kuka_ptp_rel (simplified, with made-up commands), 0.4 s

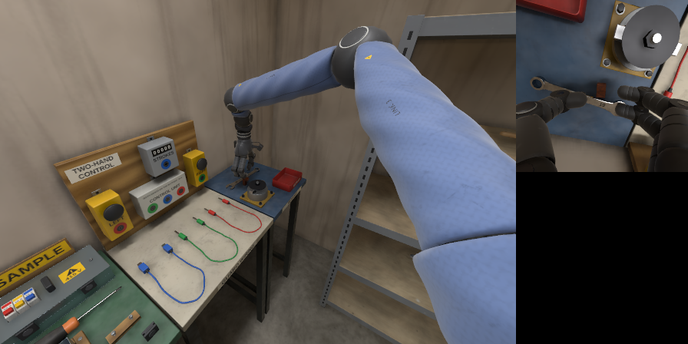R joints 115 16 -133 72 -63 33 2, 953 -158 74, 0 -1 -100, -80 60 0, 43, tips 0 -34 159, 15 32 160, -15 32 160. Torso joints 594. Base. Head -13 31. Camera 145 -25 582, 83 -20 -53, -23 -97 0

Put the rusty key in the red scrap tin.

PTP_REL {A1 -0.14, A2 0.07, A3 0.03, A4 0.08, A5 0.07, A6 -0.17, A7 0.05}
GRIP(32.5)
SET_thumb({thumb_x 0.0, thumb_y 7.0, thumb_z 0.8})
SET_index({index_x 0.0, index_y -3.7, index_z 0.7})
SET_middle({middle_x 0.0, middle_y -4.6, middle_z 0.2})
